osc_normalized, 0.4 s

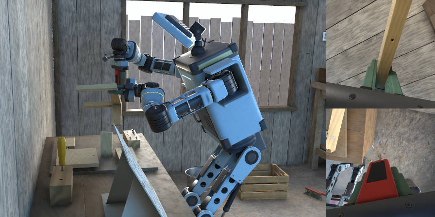R 460 -312 1080, -2 -1 -100, 40 -92 0, 42. L 531 -66 1078, 96 -28 0, 18 61 -77, 15. Base. Camera 703 1909 1405, -21 -95 -21, -98 21 2

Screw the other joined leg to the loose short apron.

[0.000, 0.000, 0.000, 0.000, 0.000, 0.000, 0.45, -0.088, 0.070, -0.028, -0.518, 0.147, -0.017, 0.87, 0.000, 0.000, 0.000]
